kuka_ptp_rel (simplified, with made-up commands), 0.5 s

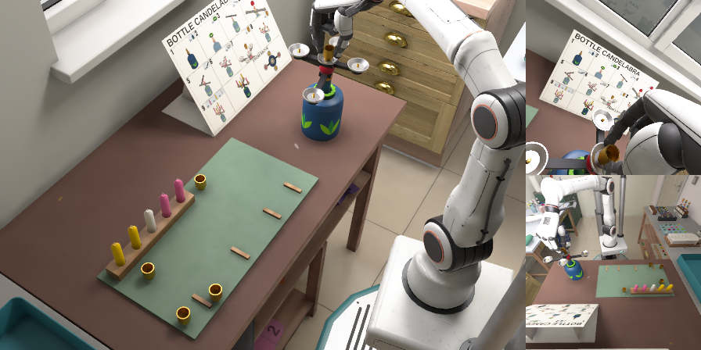R joints 48 -5 94 -2 68 -46, 473 -343 1057, 1 1 -100, 91 -42 0, 7, tips 13 46 177, 29 86 178, 9 63 99, -14 59 88, -30 58 79. Torso joints 321. Camera 188 834 1934, 24 -62 -75, -93 -37 1

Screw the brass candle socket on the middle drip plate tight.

GRIP(14.3)
SET_thumb({thumb_x -1.6, thumb_y -20.5, thumb_z 4.1})
SET_index({index_x -5.0, index_y 20.8, index_z 4.9})
